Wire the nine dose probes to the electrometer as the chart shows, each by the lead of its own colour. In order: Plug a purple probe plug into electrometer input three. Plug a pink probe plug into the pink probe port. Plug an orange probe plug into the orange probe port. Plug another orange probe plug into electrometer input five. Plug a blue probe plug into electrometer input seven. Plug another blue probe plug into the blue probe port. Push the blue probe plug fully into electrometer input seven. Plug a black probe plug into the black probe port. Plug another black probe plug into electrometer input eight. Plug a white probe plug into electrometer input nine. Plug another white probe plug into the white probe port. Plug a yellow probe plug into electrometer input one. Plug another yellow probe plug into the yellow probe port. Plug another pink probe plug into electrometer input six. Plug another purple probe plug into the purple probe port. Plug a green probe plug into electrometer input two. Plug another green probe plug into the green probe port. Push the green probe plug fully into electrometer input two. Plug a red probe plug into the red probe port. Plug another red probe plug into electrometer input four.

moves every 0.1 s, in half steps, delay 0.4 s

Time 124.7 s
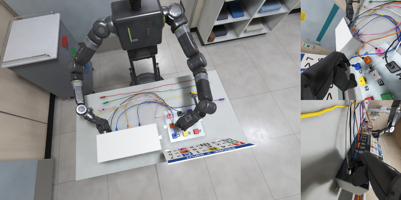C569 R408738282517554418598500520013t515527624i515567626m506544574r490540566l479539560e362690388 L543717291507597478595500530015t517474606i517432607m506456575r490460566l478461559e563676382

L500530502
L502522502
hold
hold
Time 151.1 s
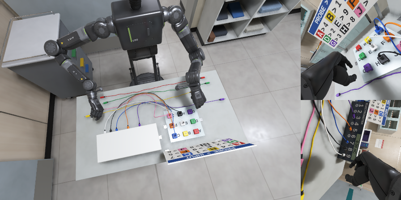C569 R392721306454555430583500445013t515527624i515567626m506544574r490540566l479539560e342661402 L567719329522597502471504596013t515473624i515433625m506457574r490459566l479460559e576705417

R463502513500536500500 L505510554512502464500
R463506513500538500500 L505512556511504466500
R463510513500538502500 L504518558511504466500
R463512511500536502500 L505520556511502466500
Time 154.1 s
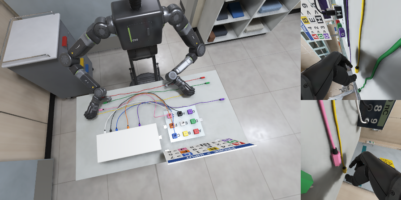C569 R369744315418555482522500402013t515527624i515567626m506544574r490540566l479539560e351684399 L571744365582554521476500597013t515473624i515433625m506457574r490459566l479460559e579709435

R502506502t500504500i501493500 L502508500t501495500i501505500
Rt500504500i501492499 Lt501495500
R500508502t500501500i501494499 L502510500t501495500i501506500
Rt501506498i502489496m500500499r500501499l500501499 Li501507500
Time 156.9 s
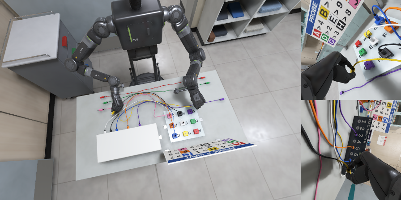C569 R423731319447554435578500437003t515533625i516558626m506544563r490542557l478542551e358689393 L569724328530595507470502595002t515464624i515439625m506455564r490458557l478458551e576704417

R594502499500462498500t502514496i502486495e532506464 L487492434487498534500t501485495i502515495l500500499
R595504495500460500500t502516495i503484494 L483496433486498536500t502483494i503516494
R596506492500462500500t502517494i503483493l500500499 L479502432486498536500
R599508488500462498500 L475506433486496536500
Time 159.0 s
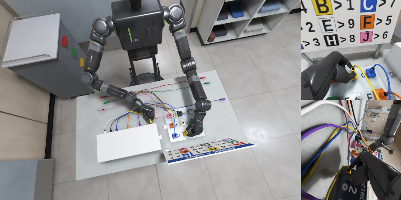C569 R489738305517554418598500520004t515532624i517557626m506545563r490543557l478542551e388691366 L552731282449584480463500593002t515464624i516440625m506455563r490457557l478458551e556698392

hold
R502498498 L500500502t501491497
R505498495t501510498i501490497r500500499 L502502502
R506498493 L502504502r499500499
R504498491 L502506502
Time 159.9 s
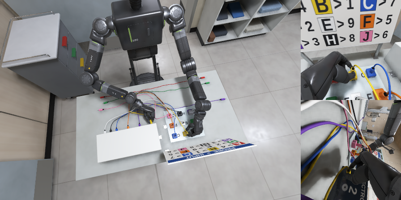C569 R490739303517554418598500520004t515532625i516556626m507545564r490543556l478542551e389691365 L552732282449584480463500593002t515464624i516440625m506455563r490457557l478458551e555698392

Rt500518494i502484493 Lt501487496i502512496
Rt501520493i503482492l500500499 Lt501485495i502514495l500500499
Rt501522493i504480492 Lt501483494i502516494
R498498498 L500502502t501481493i502517494
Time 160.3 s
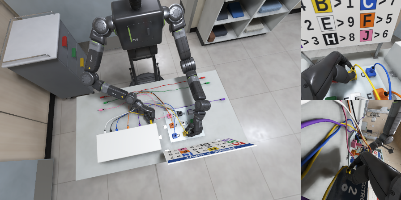C569 R491738303517554418598500520004t516532625i517555626m507545563r490543556l478542551e390690364 L551733282449584480463500593001t515464624i516440625m506455563r489457556l478458551e555698392

R498498508 L500494502
R496496509 L501490504
R498494510t501519494i504482493 L503490505t501484494i502515495
R499492504t500514496i502487495 L503494505t501490497i502509497
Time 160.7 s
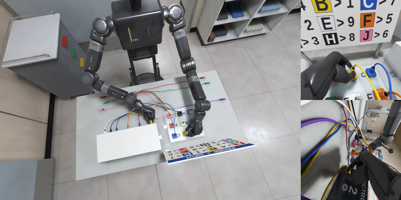C569 R490739303517554418598500520003t516532625i518555626m507545563r490543556l478542551e390690364 L551733282449584480463500593001t515464624i516440625m506455563r489457556l478458551e555698392

R500494498t500512497i501489496 L501502504t501492498i501507498
R502496492 L501506504
R502498492 L500508502
R501498494t502513496i502488496 L500506502t501491497
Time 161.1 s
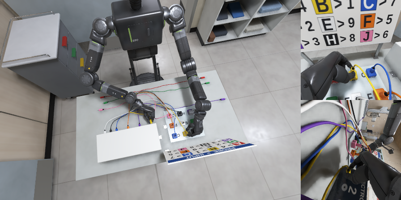C569 R490738304517554418598500520003t516533625i520555626m507545563r490543556l478542551e389690365 L552732282449584480463500593001t515463624i516440625m506455562r489457556l478458551e556698392

Rt501515495i502486495 L500506502i501509497
R501500494t502517494i503484494 Lt501488496i502511497
Rt502519494i503483493 Lt501487495i502512496
Rt502521493i504481492 Lt501485494i502514495
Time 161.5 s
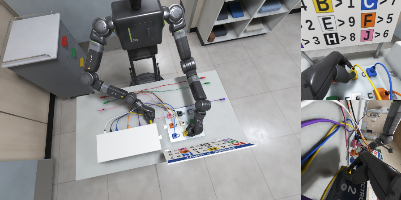C569 R490738303517554418598500520004t515532625i516555626m507545563r490543556l478542551e389690364 L552733282449584480463500593002t515464625i516440625m506455562r489457556l478458551e556698392

R499498496t502522492i503479491 L500504502t501482494i503517494
R498496502 L500498502t501482493i503517493
R496496509 L500490502
R498502510t502522493 L496488501t501483494i502515494
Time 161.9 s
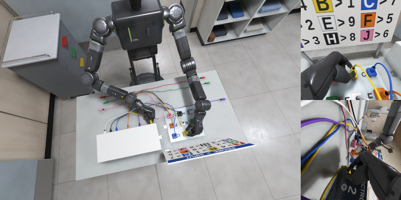C569 R491738303517554418598500520003t515532625i517555626m507545563r490543556l478542551e389690364 L552733282449584480463500593001t515464624i516440625m506455562r489457556l478458551e555698392

R498508508t502518495i503484494 L492490500t501489496i501510497
R500506500t501512497i502489496 L492500500t501492498i500507498
R501500494 L496506501
R502496492 L498506502
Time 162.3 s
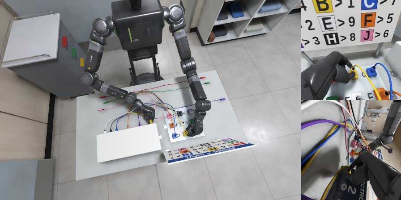C569 R490738304517554418598500520003t515532625i516555626m507545563r490543556l478542551e389690365 L552732282449584480463499593001t515463624i517440625m506455562r489457556l478458551e556698392

R501496494 L500506502
R501498494t501514496i502487496
R501498494t501516495i502485495 Lt500490496i501509497
Rt501518495i503483494 Lt501488496i502511497
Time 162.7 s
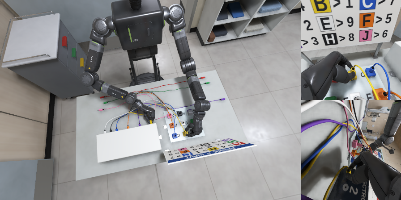C569 R490739303517554418598500520003t515532625i516555626m507545563r490543556l478542551e389691365 L551733282449584480463500593002t515464624i516440625m506455562r489457556l478458551e555698392

Rt501520494i503481493 Lt501486495i502513496
Rt502523492i504479491 Lt501483494i502516494
R498498502i504479491 L500498502t501481493i502517493
R496498509 L500490502
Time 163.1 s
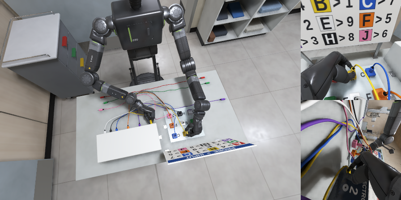C569 R490739303517554418598500520003t515532625i516555626m507545563r490543556l478542551e390690365 L551733282449584480463500593001t515464624i516440625m506455562r489457556l478458551e555698392

R496496509t502522493i504480492 L502484502t501486495i502512496
R494492507t501516495i502486495 L503490507t501492497i501507498
R496494499t501513496i502489496 L502500509
R499496494 L501504506
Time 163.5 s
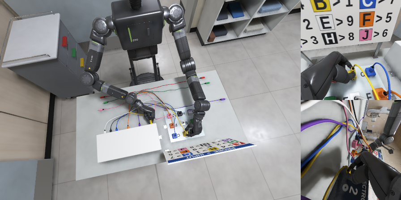C569 R490739303517554418598500520003t515532625i516555626m507545563r490543556l478542551e389691365 L551733282449584480463499593001t515464624i516441625m506455562r489457556l478458551e555698392

R502498492 L500506502
R502498492 L500508500
hold
R500498498 Lt500490497i501509497
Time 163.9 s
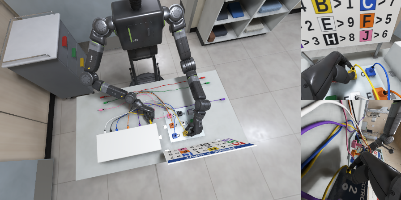C569 R490739303517554418598500520003t515532625i516555626m507545563r490543556l478542551e388690365 L551732283449584480463500593002t514464624i516440625m506455562r489457556l478458551e555698393

Lt500488496i502511496
Rt501514497i502487496 Lt500486496i502513496
Rt501516496i502485495 Lt501483495i503515495
Rt502519494i503482493 L499498504t501481493i503517494
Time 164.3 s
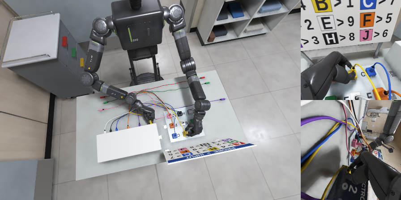C569 R490738302517554418598500520003t515532625i516556626m507545563r490543556l478542551e389690364 L551733283449584480463500593002t515464624i516440625m506455562r489457556l478458551e555698392

Rt502521493i504480492 L499490504
Rt502523492i504478491 L500488498t501484494i502516494
Ri504478491 L504492493t501490497i501511497
L503500495t501493498i501508498
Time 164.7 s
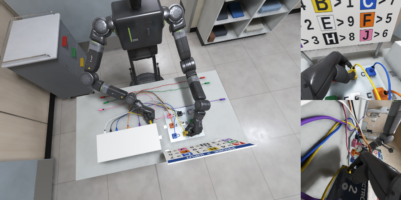C569 R490738302517554418598500520003t515532625i516556627m507545563r490543556l478542551e389690364 L551733283449584480463500593001t515463624i516440625m506455562r489457556l478458551e555698392

Rt503523492 L500504498
L500506500i501508497
L500508502
Lt501491497i501509497
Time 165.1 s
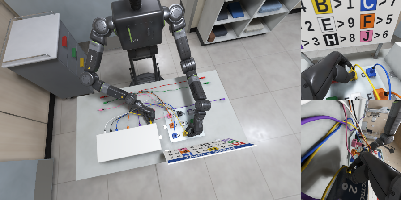C569 R490738302517554418598500520003t514533625i516555626m507545563r490543556l478542551e389690364 L552732282449584480463499593001t514463624i516440626m506455562r489457556l478458551e555697392

Lt501489496i501510497
Rt502519494i503482493 Lt501487495i501512496
Rt502516495i502485494 Lt501485495i502514495
Rt502514496i501486495 Lt501484494i502516494
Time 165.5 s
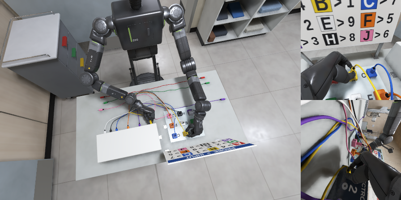C569 R490738302517554418598500520003t515533625i517555627m507545563r490543556l478542551e389690364 L552733281449584480463500593001t515464624i516440625m506455562r489457556l478458551e555697391

Rt501514496i499487495 L499502504t502482494i503518494
Rt502516495i502484494 L500494502
Rt502518495i503482494 L502488502i503517494
Rt502520494i503480493 L499490506t502484494i502516494
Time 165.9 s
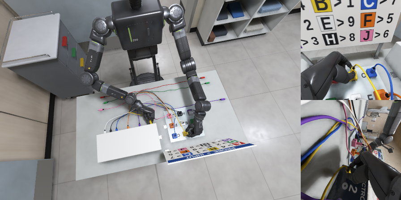C569 R490738302517554418598500520003t514533625i518556627m507545563r490543556l478542551e389690364 L552733281449584480463500593001t515463624i516440625m506455562r489457556l478458551e555697391

Rt502521493i503479492 L496496507t501489496i501510496
Rt503524491i504476490 L499504506t501492498i501507498
L500506502
L500508502
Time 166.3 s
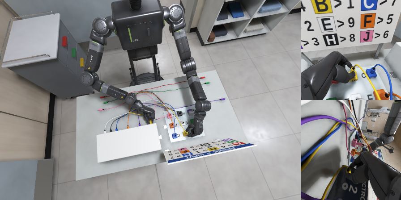C569 R490739302517554418598500520003t515533625i517556627m507545563r490543556l478542551e389690364 L552732281449584480463500593000t515463624i516440625m506455562r489457556l478458551e555697391

L500506502t501491497i501509497
L500506502t501489496i502511496
Lt501487496i502513496
Lt501485494i502514495
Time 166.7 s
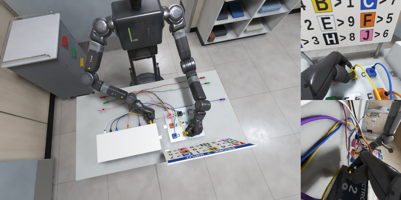C569 R490739302517554418598500520003t514533625i516555627m507545563r490543556l478542551e389690364 L552733282449584480463500593001t515464624i516440625m506455562r489457556l478458551e555698392

Lt501483494i502515495
R499498496 L500502502t501482493i503517494
R501496486 L500494502
R502494480 L496488501
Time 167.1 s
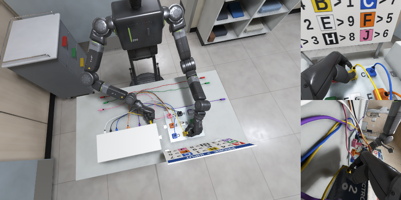C569 R490738302517554418598500520002t514533625i516555627m507545563r490543556l478542551e389690364 L551733282449584480463500593001t515464624i516440625m506455562r489457556l478458551e555698392

L488488499t501484494i501516494
L484492497t502490497i500511497
L490498498t502493498i500508498
hold
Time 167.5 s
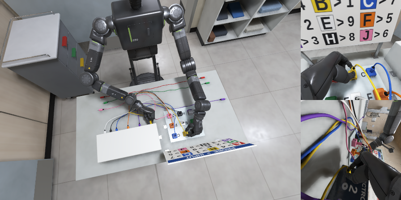C569 R490739302517554418598500520002t514533625i516555627m507545563r490543556l478542551e390689364 L551733282449584480463500593000t515463624i517440625m506455562r489457556l478458551e555698392

R498496491 Li501508497
hold
hold
hold
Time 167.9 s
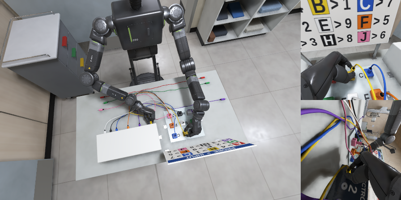C569 R491738301517555418598500520002t515533625i516555627m507545563r490543556l478542551e390689363 L549732282449584480463500593001t514463624i516439626m506455562r489457556l478458551e554698391

hold
hold
L504500501
L506500501
